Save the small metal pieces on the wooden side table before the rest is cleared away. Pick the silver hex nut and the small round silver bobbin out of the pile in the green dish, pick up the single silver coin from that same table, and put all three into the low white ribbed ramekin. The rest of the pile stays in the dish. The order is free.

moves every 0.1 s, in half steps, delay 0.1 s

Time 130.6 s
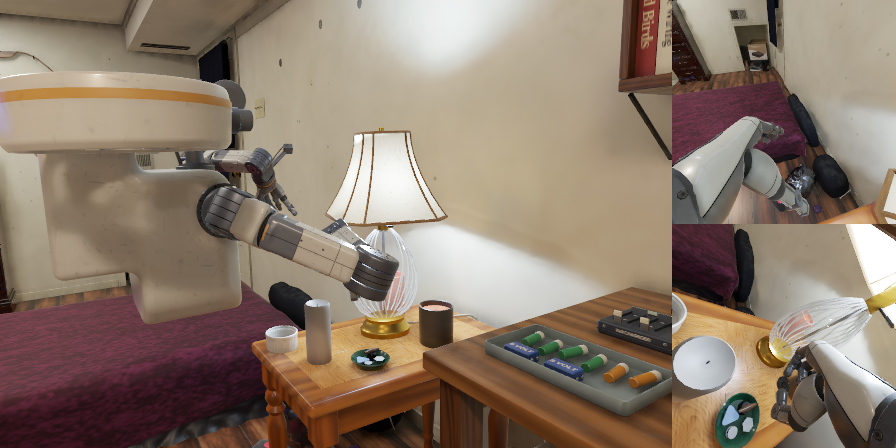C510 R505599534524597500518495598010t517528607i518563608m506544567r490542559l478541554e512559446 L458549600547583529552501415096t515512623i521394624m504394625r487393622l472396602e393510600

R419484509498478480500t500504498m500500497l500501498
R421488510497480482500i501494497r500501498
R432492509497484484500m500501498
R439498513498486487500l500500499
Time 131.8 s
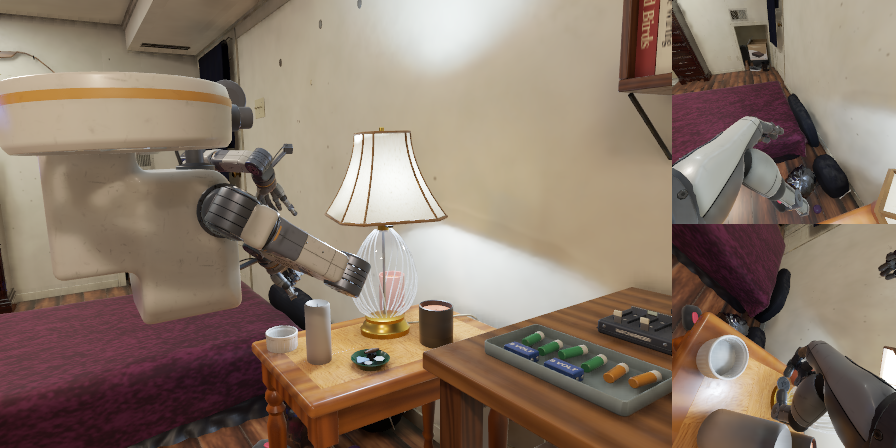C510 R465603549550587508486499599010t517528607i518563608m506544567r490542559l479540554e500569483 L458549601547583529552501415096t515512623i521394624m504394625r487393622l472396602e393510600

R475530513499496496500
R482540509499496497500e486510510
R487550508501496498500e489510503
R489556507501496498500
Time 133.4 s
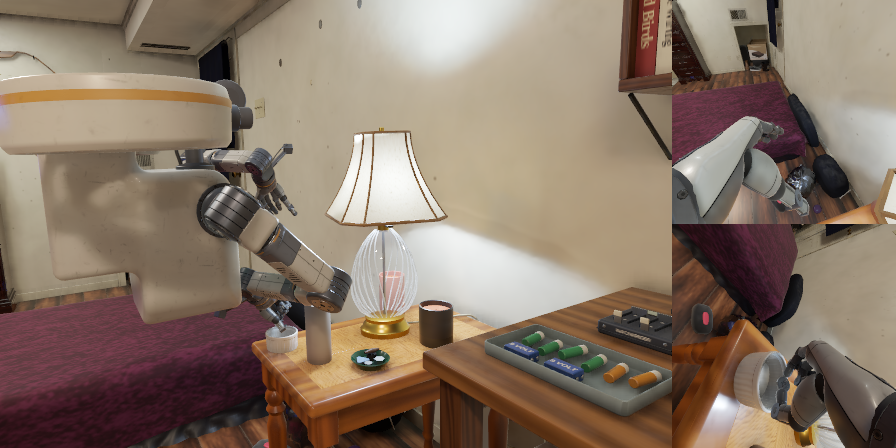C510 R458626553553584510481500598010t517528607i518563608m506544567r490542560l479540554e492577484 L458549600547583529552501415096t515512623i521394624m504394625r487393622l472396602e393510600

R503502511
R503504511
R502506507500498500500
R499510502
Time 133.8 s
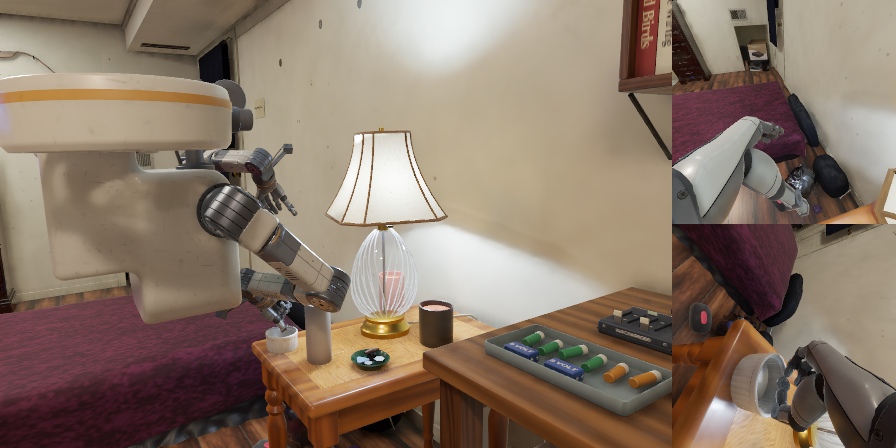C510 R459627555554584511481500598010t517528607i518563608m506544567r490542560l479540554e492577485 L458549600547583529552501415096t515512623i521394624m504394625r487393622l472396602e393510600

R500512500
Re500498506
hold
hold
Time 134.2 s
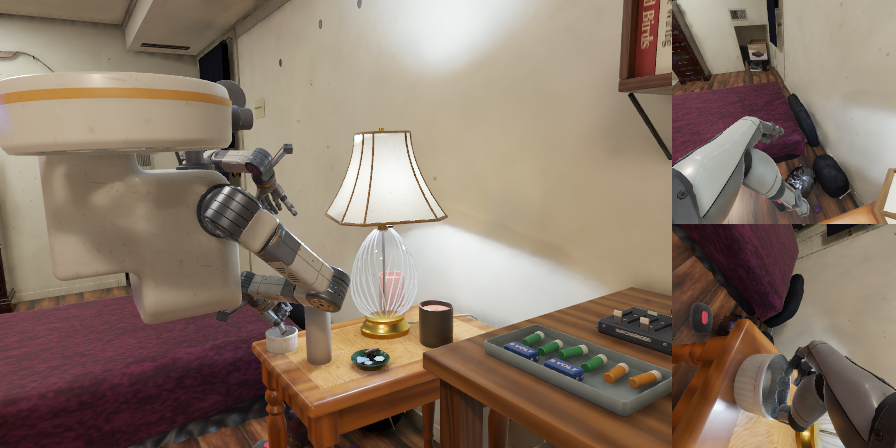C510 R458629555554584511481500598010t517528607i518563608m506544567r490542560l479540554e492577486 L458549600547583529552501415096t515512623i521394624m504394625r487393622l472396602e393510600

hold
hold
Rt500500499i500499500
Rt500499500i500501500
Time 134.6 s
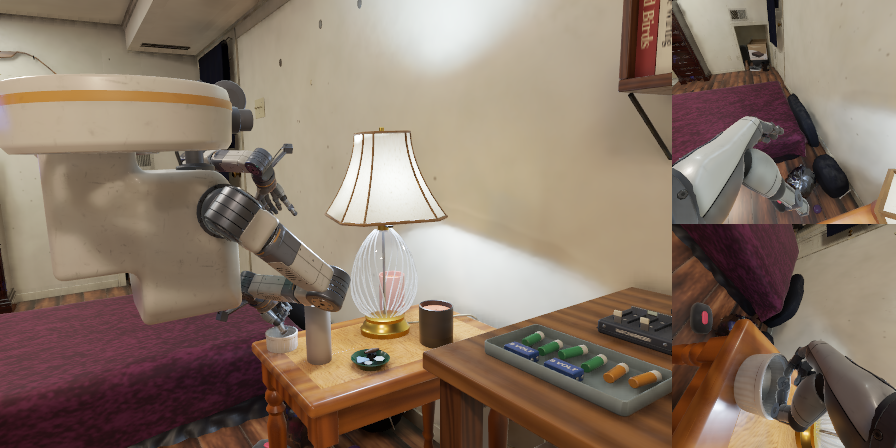C510 R458628555554584511481500598010t517528606i518563608m506544567r490542560l479540554e492577486 L458549600547583529552501415096t515512623i521394624m504394625r487393622l472396602e393510600

Rt500496501i500503500
Rt499496501i499506500
Rt500498500m500499503r500499503l500499502
Rm500499505r500499505l500498503
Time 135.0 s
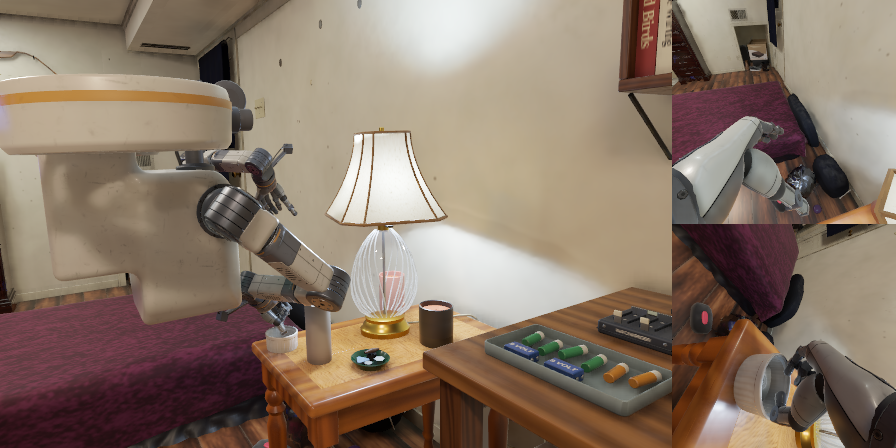C510 R458628555554584511481500598016t516525607i517568608m506544568r490542560l479540554e492577486 L458549600547583529552501415096t515512623i521394624m504394625r487393622l472396602e393510600

Rm500500505
Rm500500504r500499503l501499502
R500498500r500500502l501500502
R500492500
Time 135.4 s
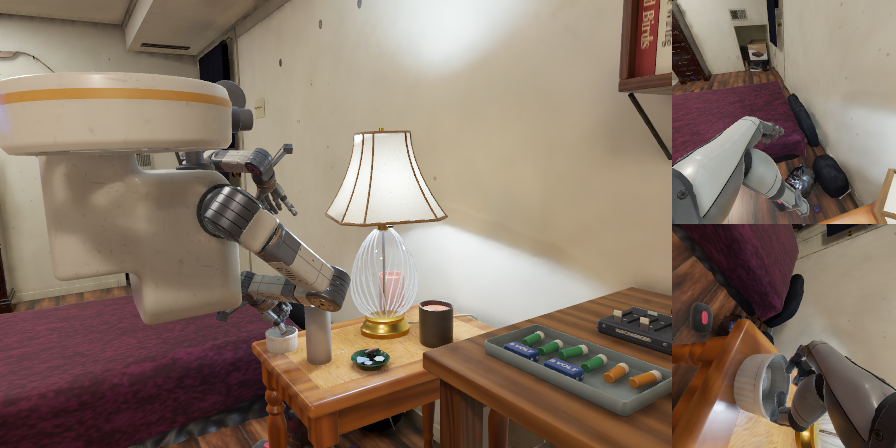C510 R458628555554584511481500598016t517525607i517569608m506543573r490540565l479538558e492577486 L458549600547583529552501415096t515512623i521394624m504394625r487393622l472396602e393510600

R505472497m500500501r500500501
R513456494l500500501
R523454487
R531460483
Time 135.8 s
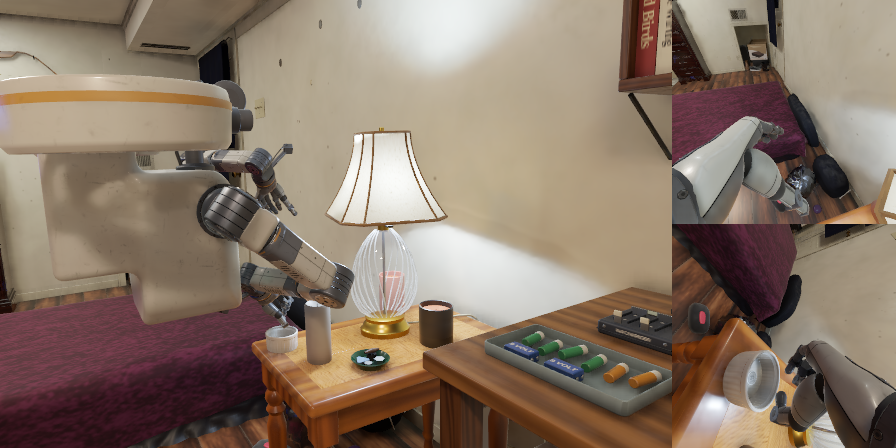C510 R462619553553584511480500598016t517525607i517569608m506543574r490540566l479538559e496574484 L458549600547583529552501415096t515512623i521394624m504394625r487393622l472396602e393510600

R521476488l500501501
R508492496
hold
hold
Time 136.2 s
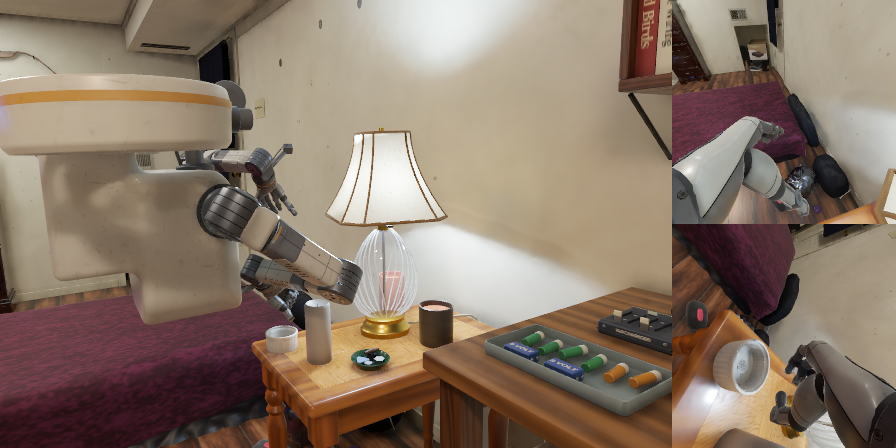C510 R464617552553584511480500598016t517525607i517569608m506543574r490540566l479539560e498573482 L458549600547583529552501415096t515512623i521394624m504394625r487393622l472396602e393510600

hold
Rt501498504i499503505
Rt501489513i498514514
Rt500475517i498528516
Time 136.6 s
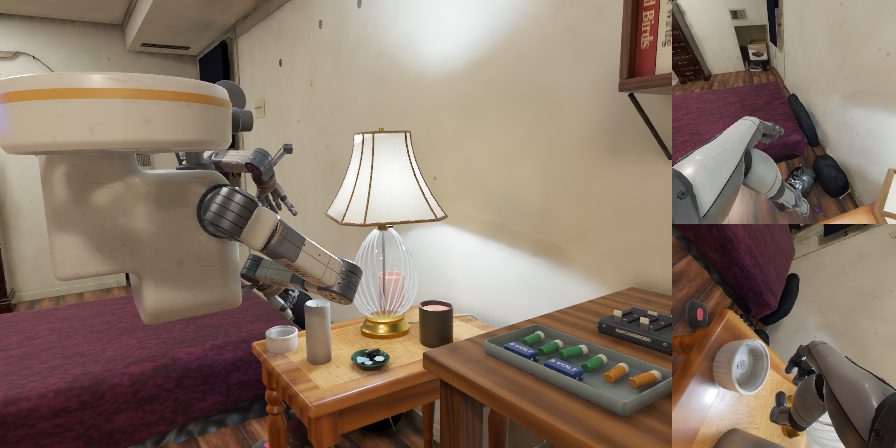C510 R464617552554584511481500598021t518522611i516573615m506543574r490540566l479539560e498573483 L458549600547583529552501415096t515512623i521394624m504394625r487393622l472396602e393510600

Rt498468512i499532509
Rt499475505i501521502
Rt499486500i501509499
Rt499494499
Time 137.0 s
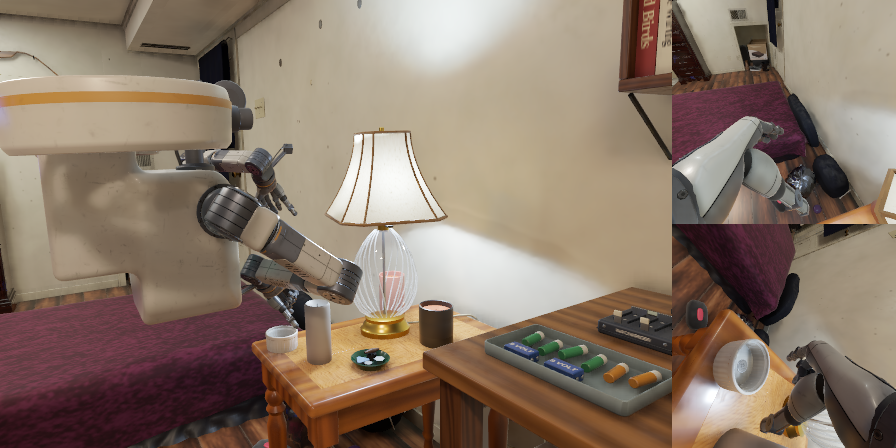C510 R464617552554584511481500598070t516489624i515605624m506543574r490540566l479539560e498573483 L458549600547583529552501415096t515512623i521394624m504394625r487393622l472396602e393510600

hold
R500496500t499509501i500495502
R503476497499504502500t500511501i500489501
R506452494500506506500t500513501i500489501
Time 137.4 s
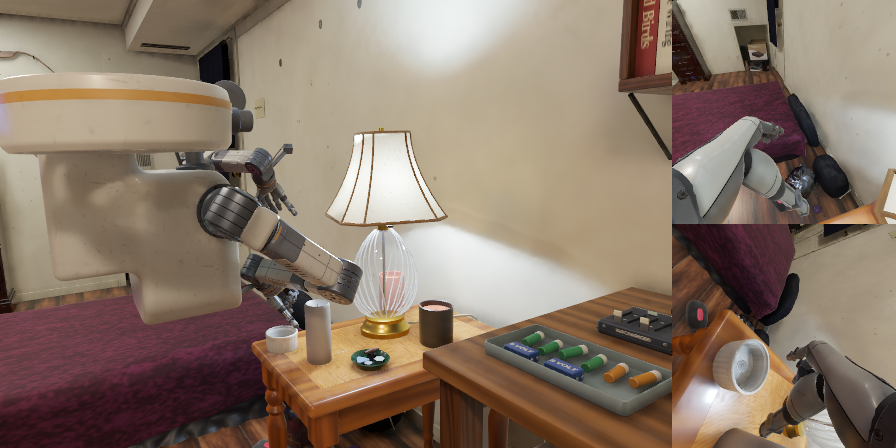C510 R464615552553584510482500598061t515496625i515600625m506543574r490540566l479539560e498572483 L458549600547583529552501415096t515512623i521394624m504394625r487393622l472396602e393510600

R510428489501508511500t500511500i500488500e518474502
R516414484500512513500t499511500i499488500e521470501
R525424475500518519500t500512500i500487500e522478484
R533442465501522523500t500512500i500488500
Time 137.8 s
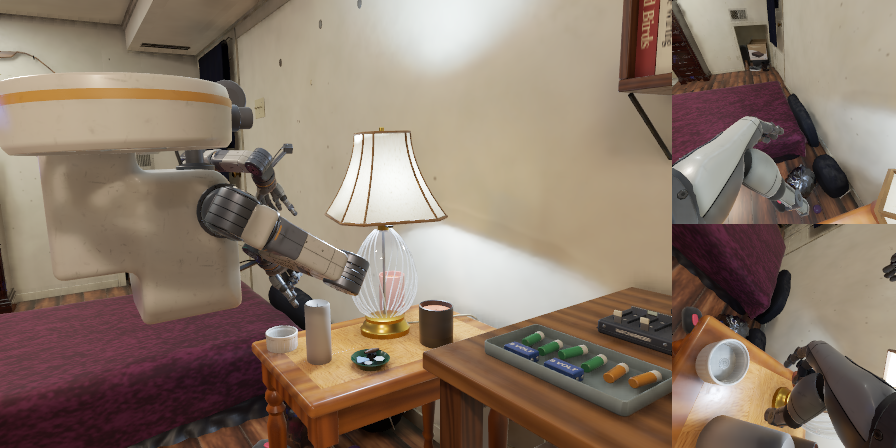C510 R468599548545589506491498600040t515509625i515584625m506543574r490540566l479539560e503567481 L458549601547583529552501415096t515512623i521394624m504394625r487393622l472396602e393510600

R539458460502524526500t500511500i500488500
R541466459502524526500t500509500i500488500
R544470458500524525500t500508500i500495500
R546474456500522525500t500504500i500495500
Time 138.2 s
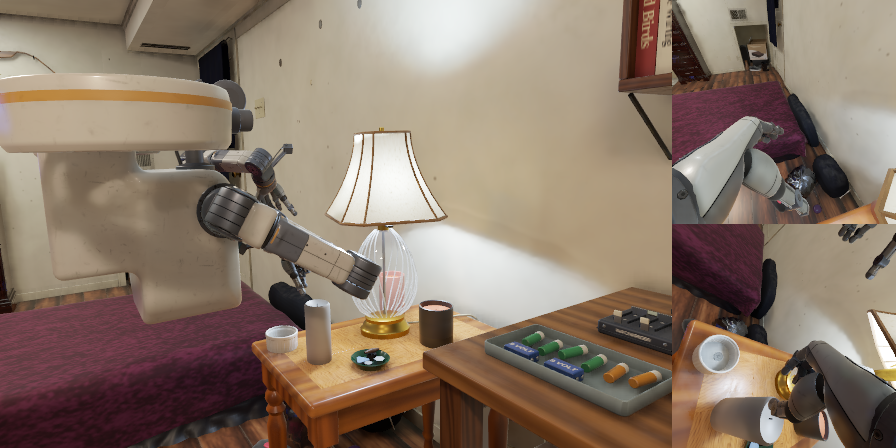C510 R476591538527596501509496600021t515521625i515571625m506543574r490540566l479539560e507566469 L458549600547583529552501415096t515512623i521394624m504394625r487393622l472396602e393510600

R564488458501520523500t500503500i500497500
R582504464500516519500t500503499i500496499
R590516469501514515500t501515496i502485496m500500498r500500498l500500498
R594524472503512511500t500505499i500495499m501500500r500500499l500500499
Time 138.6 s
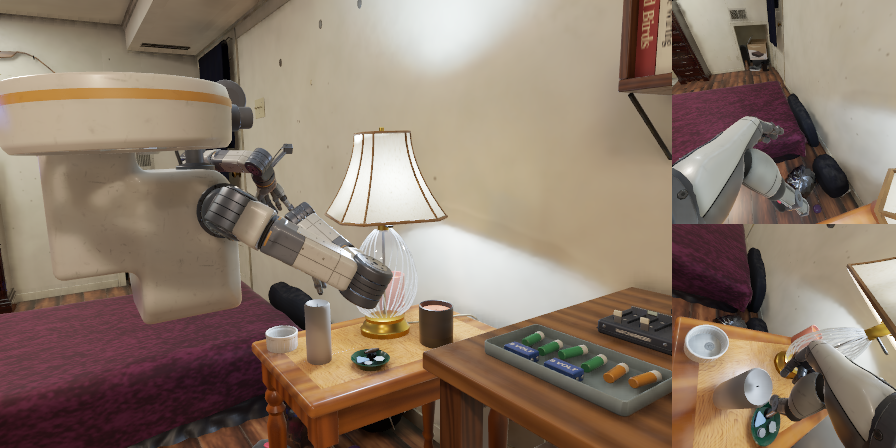C510 R494592529511599499523498597007t516530623i516562624m506543573r490540565l479539559e510564449 L458549600547583529552500415096t515512623i521394624m504394625r487393622l472396602e393510600

R596528471501510511500t501512497i502488497m500500498r500500498l500500498
R595530473501510511500t499493502i498508502m500500501r500500501l500500501
R586540476501510509500i499507502
R572556480502508507500t499492502
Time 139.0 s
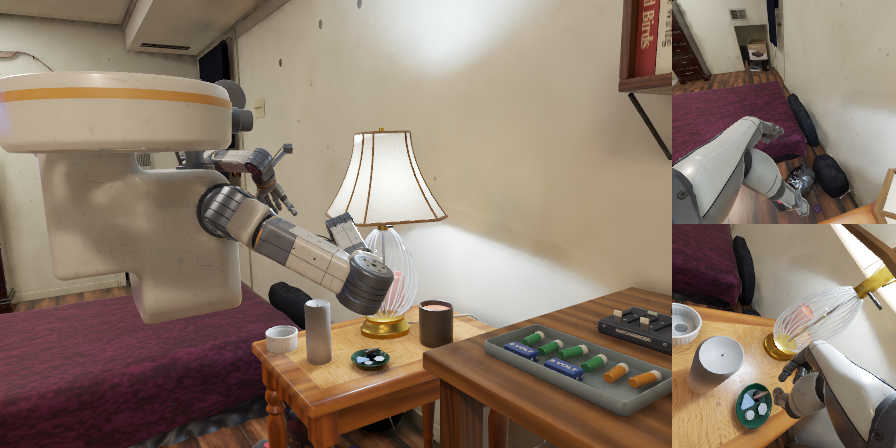C510 R512600523504600499530500595012t515527624i515566625m506543574r490540565l478539559e508561435 L458549600547583529552501415096t515512623i521394624m504394625r487393622l472396602e393510600

R551576485501506504500m500500501r500500501
R532588492499504502500e486518491
R521590494499502502500
R516578495501502503500
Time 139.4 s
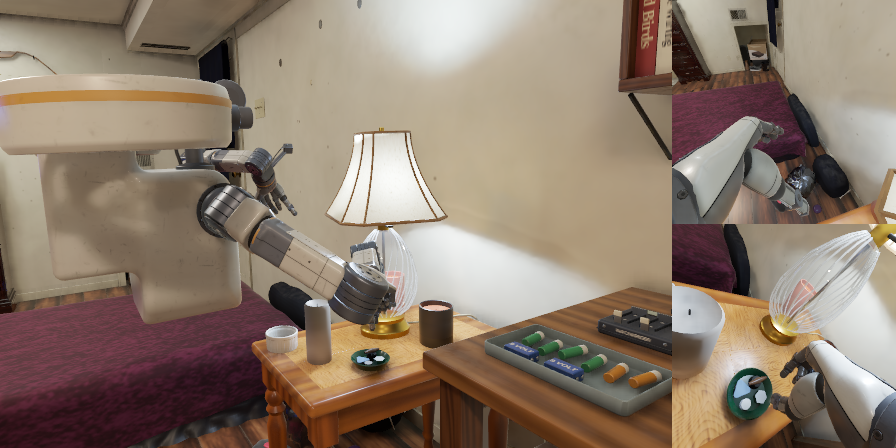C510 R519617521501600499532501595014t515526624i515567625m506543574r490540566l478539560e505565432 L458549600547583529552501415096t515512623i521394624m504394625r487393622l472396602e393510600

R512560496
R509542497
R505522497
R503508499
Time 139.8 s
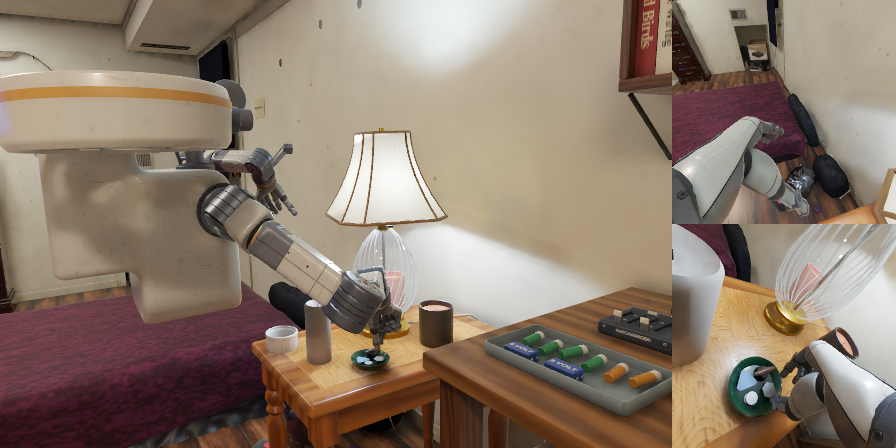C510 R521626521500600499533500594014t515526624i515567626m506543574r490540566l478539560e503568433 L458549600547583529552501415096t515512623i521394624m504394625r487393622l472396602e393510600

R500502500500502500500
hold
hold
R499510502500496500500
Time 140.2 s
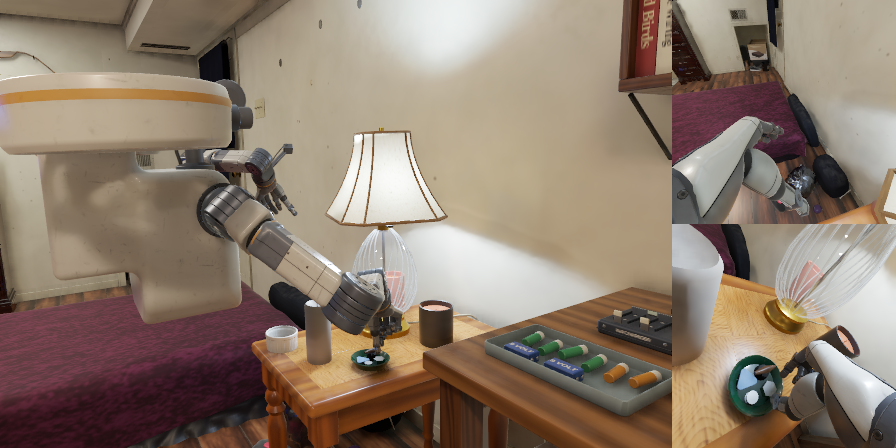C510 R521627521500600499534501594014t515526624i515567625m506543574r490540566l478539560e503568433 L458549600547583529552501415096t515512623i521394624m504394625r487393622l472396602e393510600

R501520503500494500500
R501528503
R500528500501496498500
R500526500
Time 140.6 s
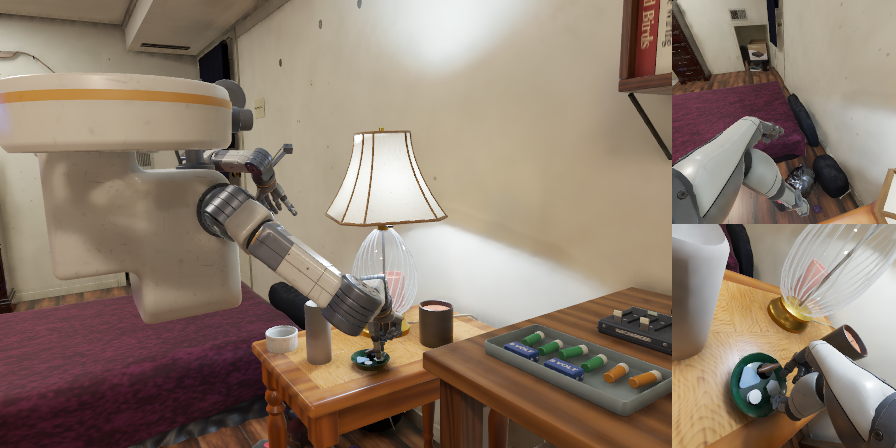C510 R521632521500600500530500595014t515526624i515567626m506543574r490540566l478539560e502569434 L458549600547583529552501415096t515512623i521394624m504394625r487393622l472396602e393510600

R500520500
R500514500
R500510500
hold
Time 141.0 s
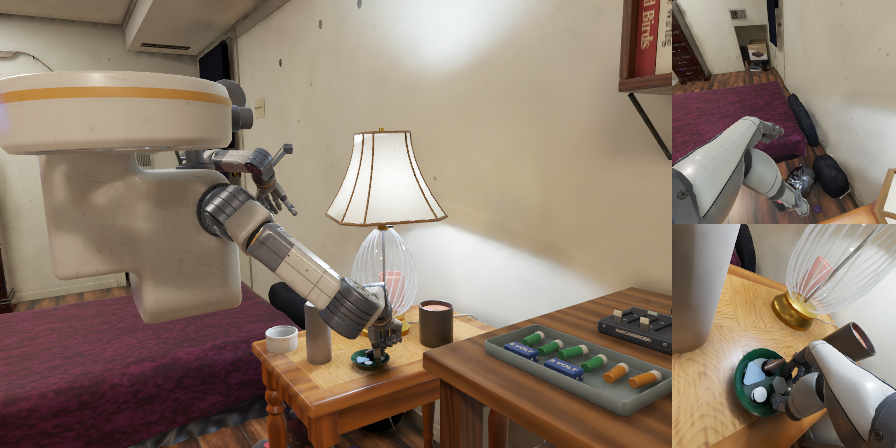C510 R521635521501600500530500595014t515526624i515567625m506543574r490540566l478539560e501571434 L458549600547583529552501415096t515512623i521394624m504394625r487393622l472396602e393510600

hold
hold
Rt500505500i500495500
hold
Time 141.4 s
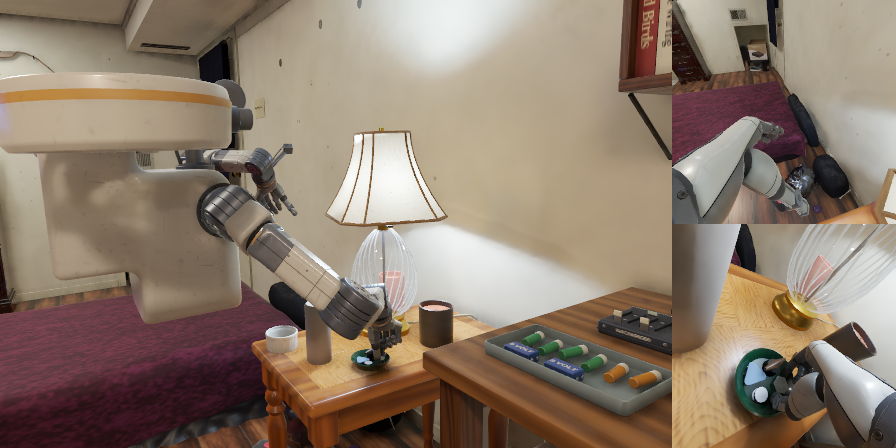C510 R521635521501600500530500595013t515527624i515567626m506543574r490540566l478539560e501571434 L458549600547583529552501415096t515512623i521394624m504394625r487393622l472396602e393510600

Ri500495500
Rt500502499i500497499
Rt500507498i501493498m500500498r500500498l501500498
Rm500500497r500500497
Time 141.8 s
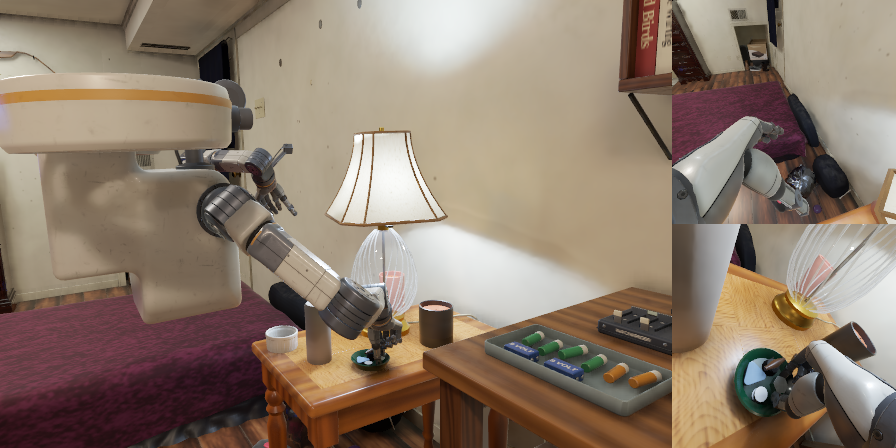C510 R521635521501600500530500595011t515528624i515564626m506543574r490540566l478539559e501571434 L458549600547583529552501415096t515512623i521394624m504394625r487393622l472396602e393510600

Rt500508498i501493498l501500497
Rm500500497r500500497
Rm500500497r500500497l500500498
Rm500500497l500500498
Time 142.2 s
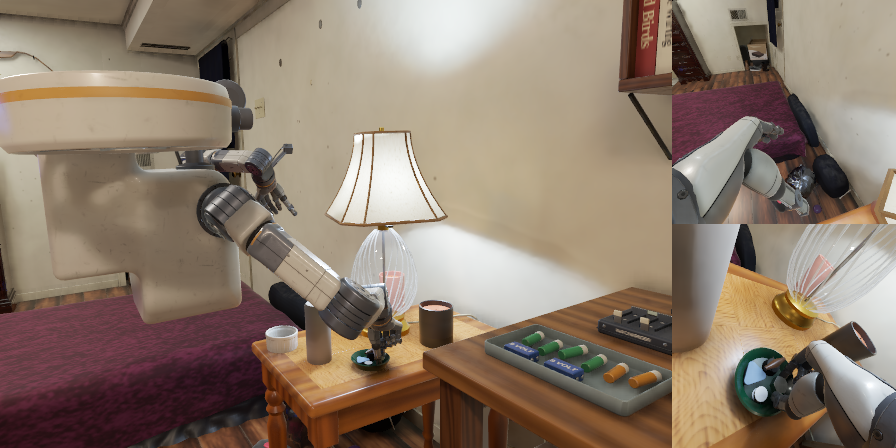C510 R521635521501600500530500595010t515528624i516564625m507544570r490540562l479539556e501571434 L458549600547583529552501415096t515512623i521394624m504394625r487393622l472396602e393510600

Rm500500497r500500497l500500498
R500498500
R500490500m500500497r500501498l500501498
R500476500
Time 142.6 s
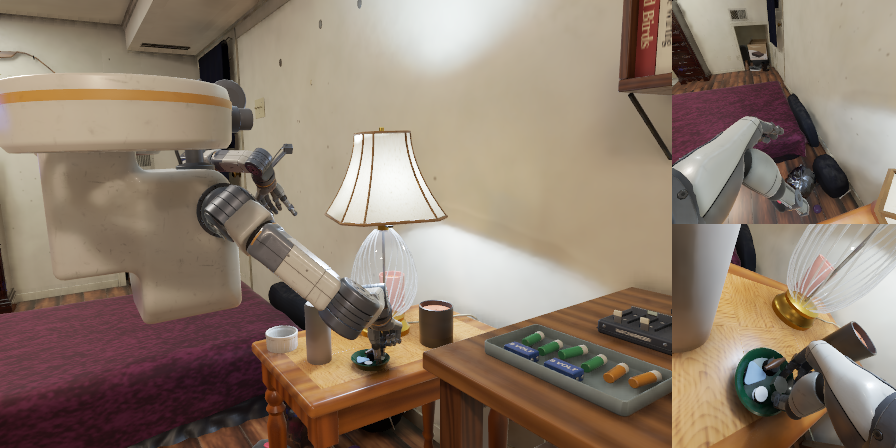C510 R521635521501600500530500595010t515529624i515564625m507544567r490540559l479540554e501570434 L458549600547583529552501415096t515512623i521394624m504394625r487393622l472396602e393510600

R500460500
R497450503t502507498m500501498r500501499l500501499
R492446510501498498500
R484436518501494496500
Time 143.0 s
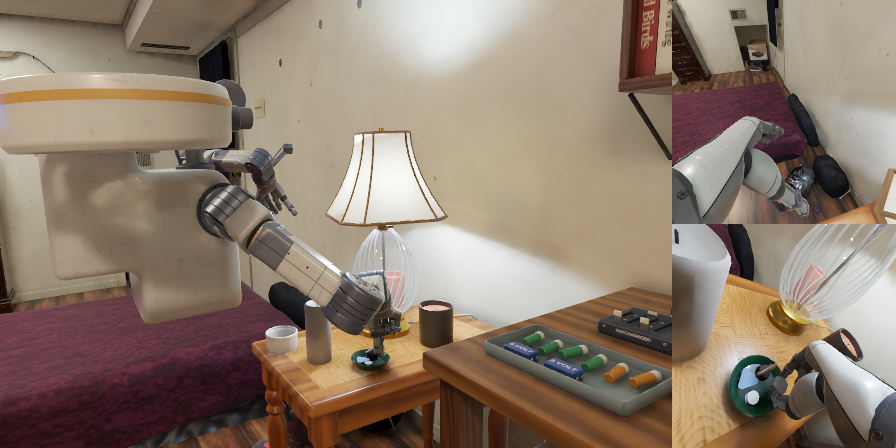C510 R520625522502600500530500596010t515529624i515564625m507545565r490541558l478541553e503568433 L458549600547583529552501415096t515512623i521394624m504394625r487393622l472396602e393510600

R477418526502492494500t501507499r499501499
R465422537501490490500
R448440556503488486500e518500548
R437466568503486486500
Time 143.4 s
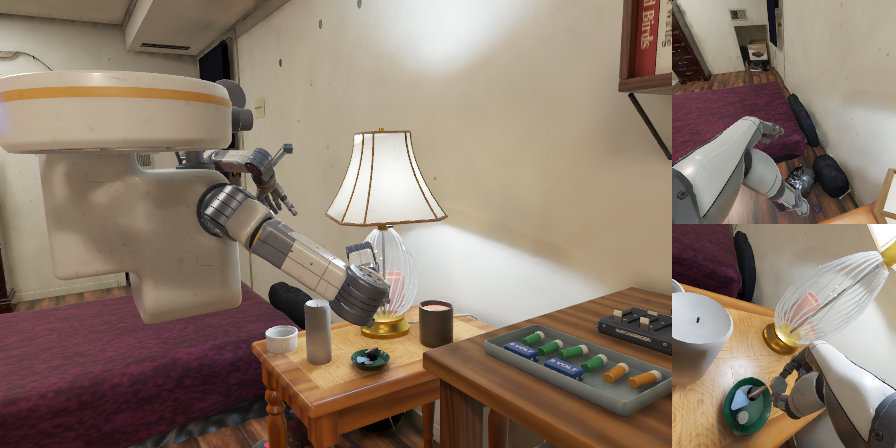C510 R513610530509600502522496597010t516529624i515564625m507545564r490542557l478541552e506566439 L458549600547583529552501415096t515512623i521394624m504394625r487393622l472396602e393510600

R431480574503484484500
R430488578503484484500
R430490578503484484500
R425492574504484482500
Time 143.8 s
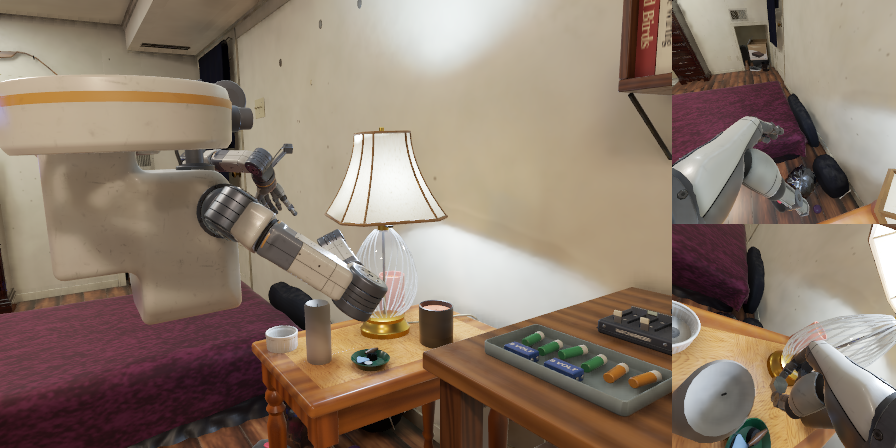C510 R499606547520598506510492599010t516529624i515564625m507545564r490542557l478541552e506571457 L458549600547583529552501415096t515512623i521394624m504394625r487393622l472396602e393510600

R420496564504482480500
R410502544505480478500
R401510513504478474500e474520540
R399518492504476474500
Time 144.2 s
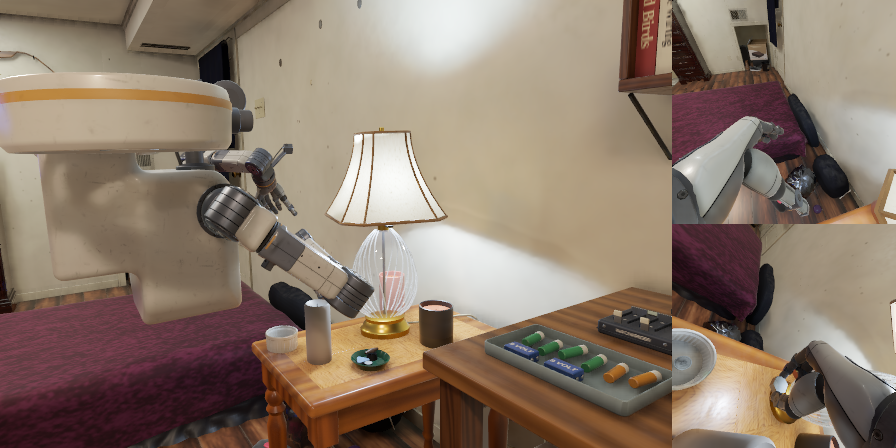C510 R481606557535593512494489599010t516529624i515564625m507545564r490542557l478541552e501575470 L458549601547583529552501415096t515512623i521394624m504394625r487393622l472396602e393510600

R398526485506474475500
R412540486506478477500
R438560490504484482500
R464564494502488488500e478520497
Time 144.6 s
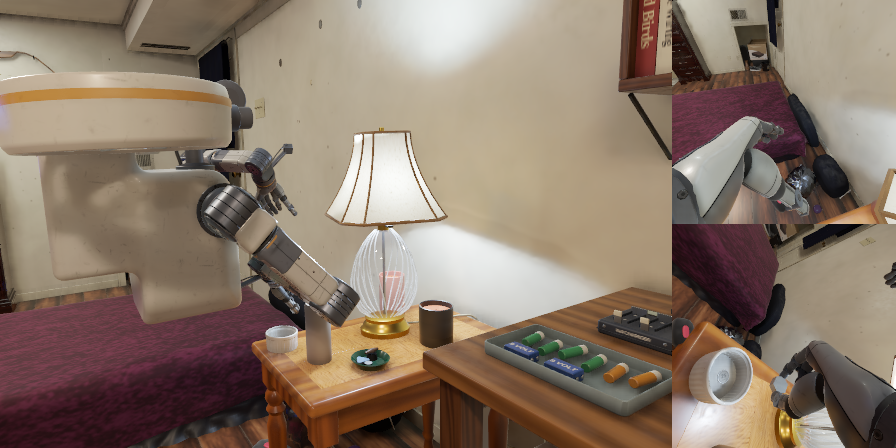C510 R462616555548585523476488596010t516529624i515564625m507545564r490542557l478541552e493582472 L458549600547583529552501415096t515512623i521394624m504394625r487393622l472396602e393510600

R480550497500492494500e489512496
R488530498501496498500e492508497
R494516498
R500506500
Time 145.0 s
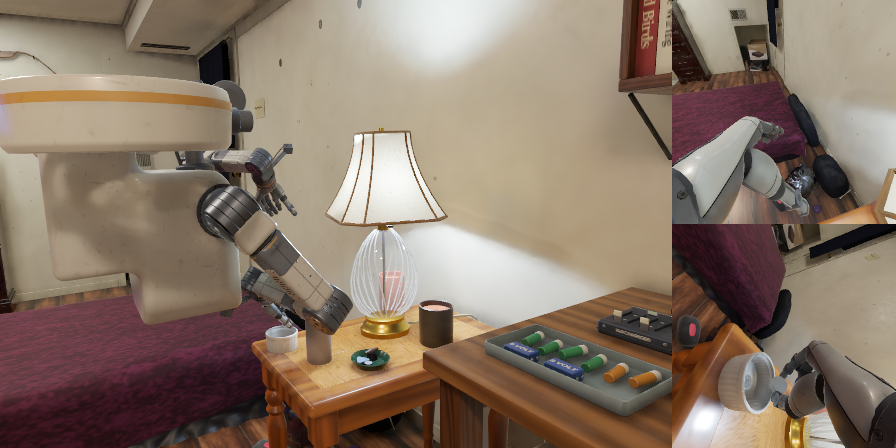C510 R459622554549584525473488595010t516529624i515564625m507545564r490542557l478541552e491584472 L458549600547583529552501415096t515512623i521394624m504394625r487393622l472396602e393510600

R502502501500500500500
hold
hold
R503514499501500498500
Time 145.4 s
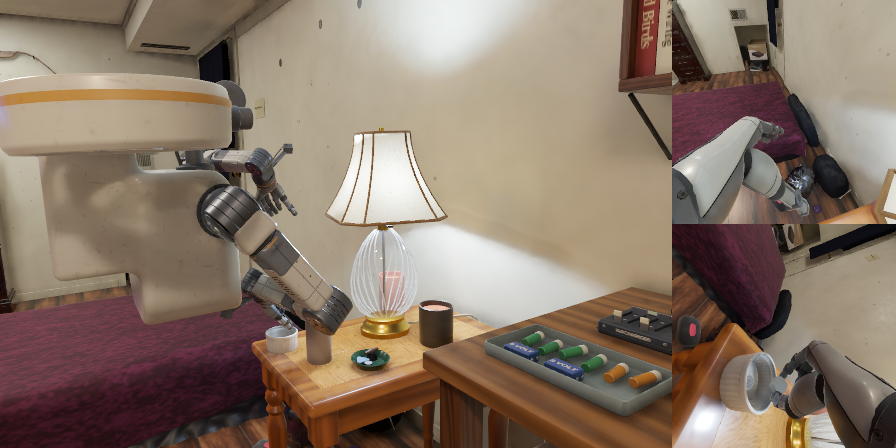C510 R460622555549584525473488595010t516529624i515564625m507545564r490542557l478541552e491584472 L458549600547583529552501415096t515512623i521394624m504394625r487393622l472396602e393510600

R503528497
R503530499499500497500
R502522501
hold
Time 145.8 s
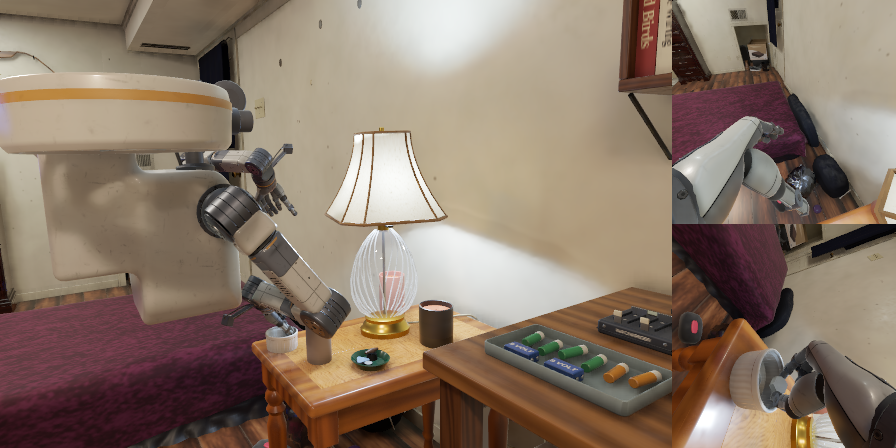C510 R460627554551583524473489596010t516529624i515564625m507545564r490542557l478541552e490585471 L458549600547583529552501415096t515512623i521394624m504394625r487393622l472396602e393510600

Rt500508498
R500500500
hold
Rt500506499i501495499
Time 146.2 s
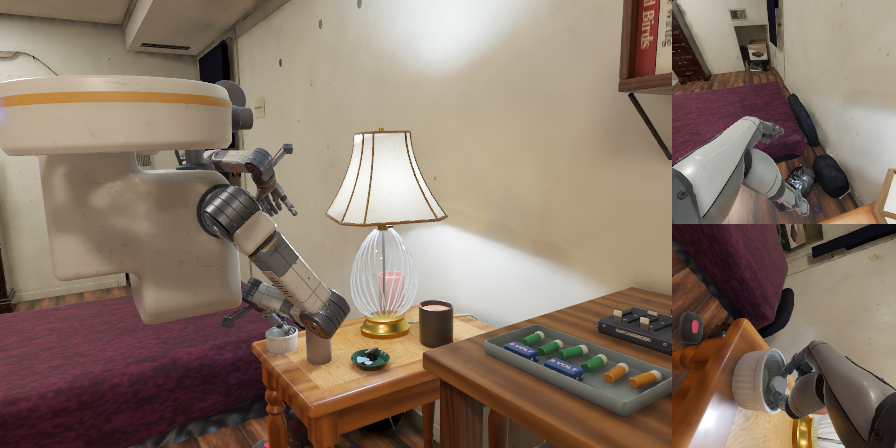C510 R460628554551583524473489596010t515529624i515564625m507545564r490542557l478541552e490585471 L458549600547583529552501415096t515512623i521394624m504394625r487393622l472396602e393510600

Rt500502500i500498500
Rt500499500i500501500
Rt501498500i500502500
Rt500498500
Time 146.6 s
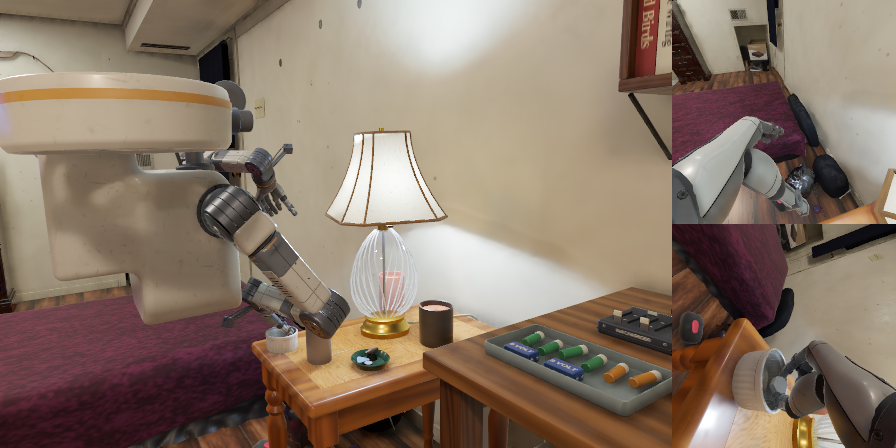C510 R460628554550583524473489596013t515527625i515566626m507545564r490542557l478541552e490585471 L458549600547583529552501415096t515512623i521394624m504394625r487393622l472396602e393510600

Rt500499500
R500498500m500499503r500500502l500500502
R500496500m500499506r500498503l500499504
R500492500m500500506r500498506
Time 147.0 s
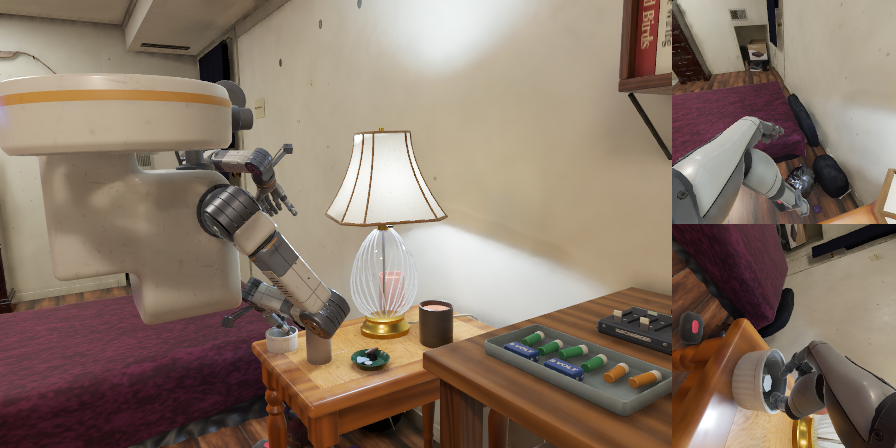C510 R460627554550583524473489596013t515527624i516567626m507544567r490542559l478541554e490585471 L458549600547583529552501415096t515512623i521394624m504394625r487393622l472396602e393510600

R500478500m500500502r500499505l501498504
R498464499m500500502r500500504
R498458499m500500502l501499503
R500460500r500500502
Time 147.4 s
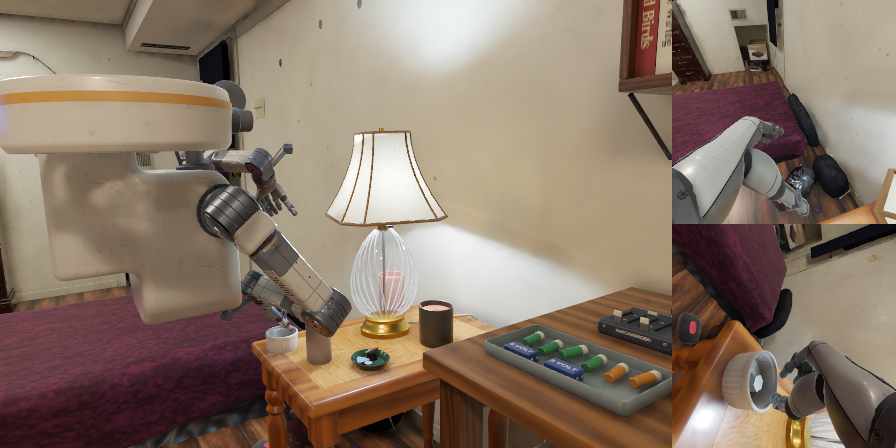C510 R460621554550583524472489595013t515527624i516567626m507544571r490540564l479539558e491584472 L458549600547583529552501415096t515512623i521394624m504394625r487393622l472396602e393510600

R500474500m499500502e508490509
R500492500m499500502
hold
Ri499500500m500500502
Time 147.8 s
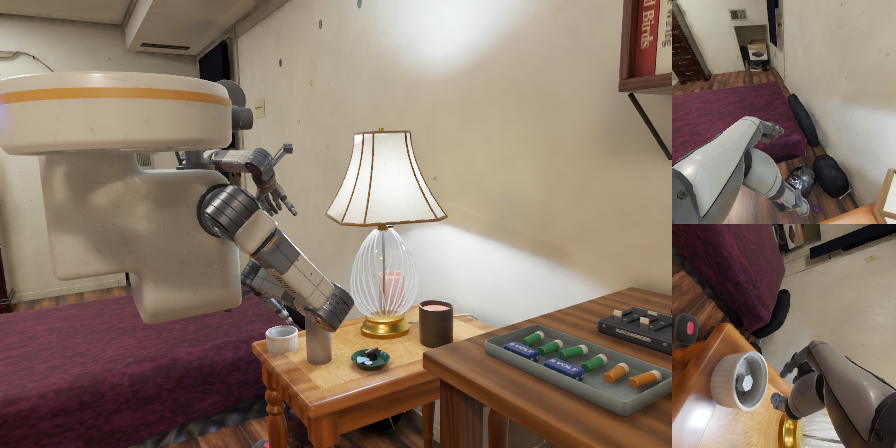C510 R460617554550583524473489595014t515527624i516567626m506544573r490540566l479539560e492583473 L458549600547583529552501415096t515512623i521394624m504394625r487393622l472396602e393510600

Ri499501500
Rt500496501i500506501m500500505
Rt499484502i500518502m499504521
Rt500471501i503528501m498525543
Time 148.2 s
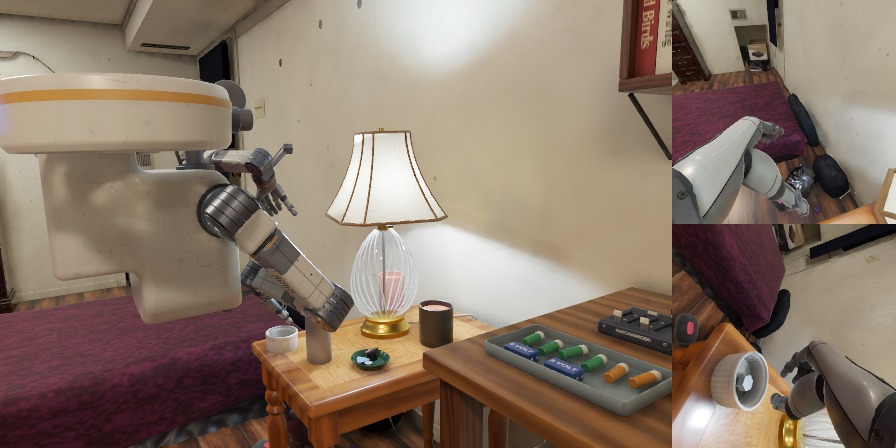C510 R460618554550583524473489595021t515522626i515574627m506543580r490540566l479539560e492583473 L458549600547583529552501415096t515512623i521394624m504394625r487393622l472396602e393510600

Rt500467498i506529498m498548545
Rt501475497i506521497m500558530
Rt500487497i506511497m502538509
Rm502521500
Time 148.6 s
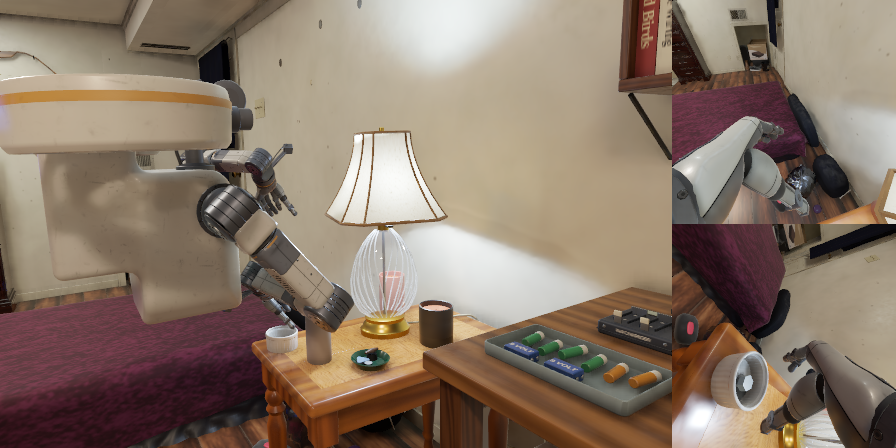C510 R460618554550583524473489596096t515490623i522603625m505599626r490540566l479539560e492583473 L458549600547583529552501415096t515512623i521394624m504394625r487393622l472396602e393510600

hold
hold
Re505494504
Re518478516
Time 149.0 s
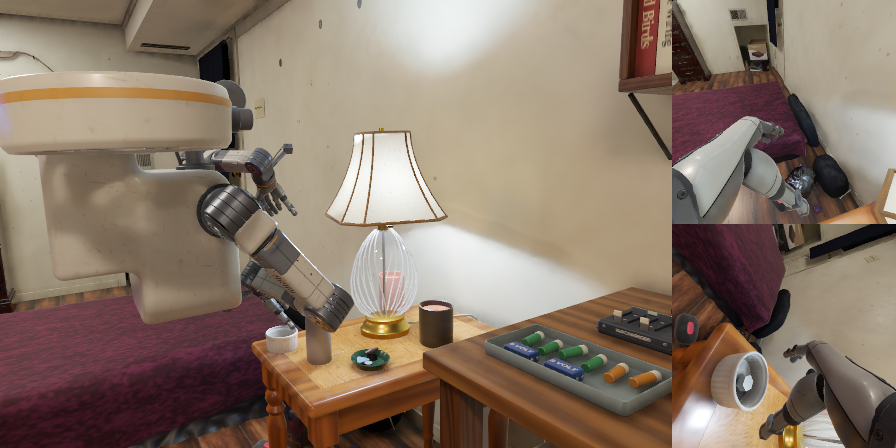C510 R460618554550583524472489595096t515488623i524606624m506606625r490540566l479539560e492582473 L458549600547583529552501415096t515512623i521394624m504394625r487393622l472396602e393510600

Re528464530
Re530458535
Re526456536
Re522452537
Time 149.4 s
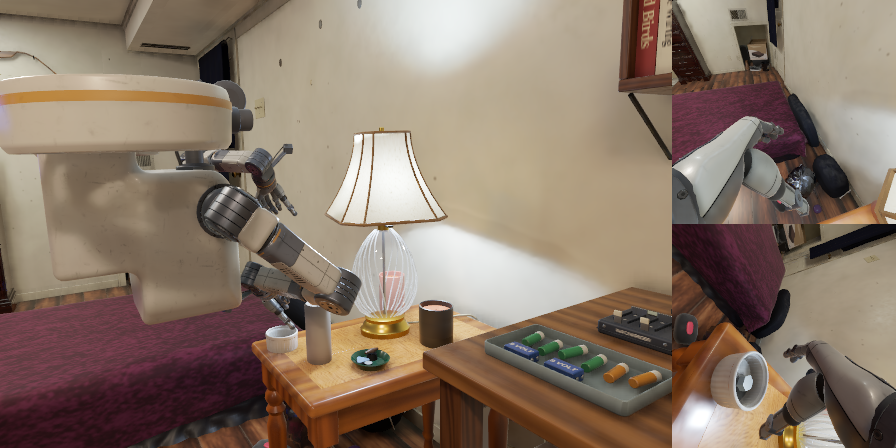C510 R460618554551583524472489595096t515488623i524606624m506606625r490540566l479539560e498574480 L458549600547583529552501415096t515512623i521394624m504394625r487393622l472396602e393510600

R503494499499504502500t500512501i500488501m500491500e517458531
R506472494501512504500t500516501i500484501m500487500e511474516
R508444490504520508500t500515501m500487501e506488506
R515418486506532513500t500512500i500489500m500487500e503492505
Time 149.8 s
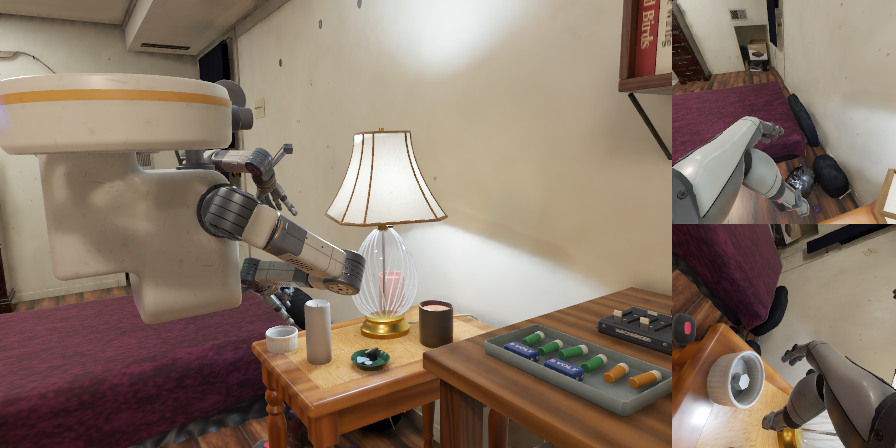C510 R461611553550584522481486597075t515502624i524591625m506595625r490540566l479539560e501568484 L458549600547583529552501415096t515512623i521394624m504394625r487393622l472396602e393510600

R520414479508540515500t500513500i500488500m500488500e498498506
R527432471509546518500t500513500i500488500m500488500e496508501
R530458466509546518500t500512500i500488500m500488500
R535474465507546517500t500510500i500488500m500488500
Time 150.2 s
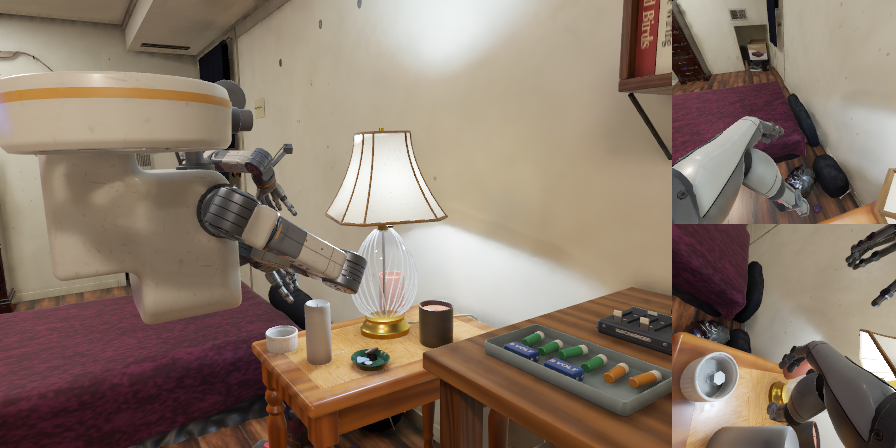C510 R466597547544589512514480597047t515516624i524577625m506580625r490540566l479539560e501569484 L458549600547583529552501415096t515512623i521394624m504394625r487393622l472396602e393511600

R532480466507546517500t500509500i500488500m500488500
R526486473506538515500t500509500i500489500m500488500e497506495
R520490479504528512500t500509500i500495500m500495500e525446519
R516490482503524509500t500503500i500497500m500495500e546392539
